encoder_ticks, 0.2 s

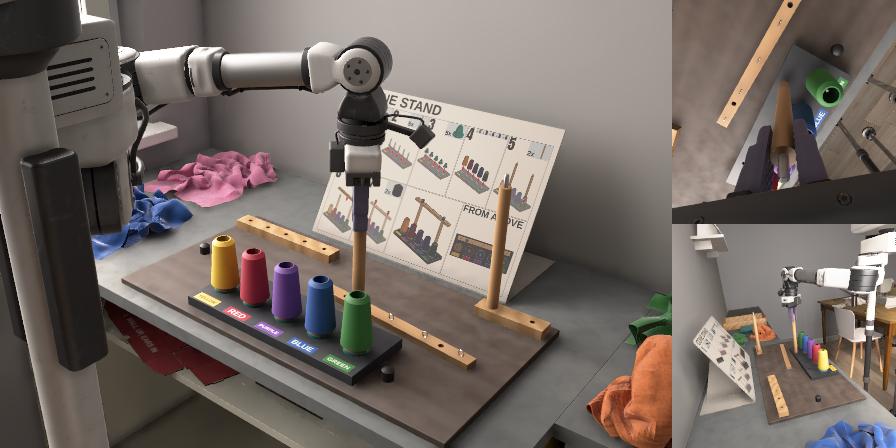R joints -53 90 82 120 86 97 163, 653 -51 215, 0 0 -100, -77 -64 0, 18. Torso joints 687. Base. Camera -161 -653 687, 71 56 -43, 63 -78 1
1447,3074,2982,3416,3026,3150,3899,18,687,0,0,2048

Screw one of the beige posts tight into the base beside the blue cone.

1447,3071,2988,3418,3031,3146,3902,33,687,0,0,2048
